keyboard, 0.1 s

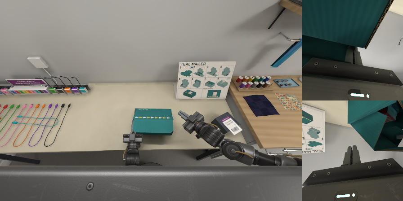R 176 600 326, -52 35 77, -74 25 -62, 3. L -105 658 296, 0 -19 98, -100 2 1, 2. Base. Head 0 55. Camera 787, 0 82 57, 100 0 0

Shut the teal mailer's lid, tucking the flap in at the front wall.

R> a11 w11 k3 q5 l3 x3 L> x2
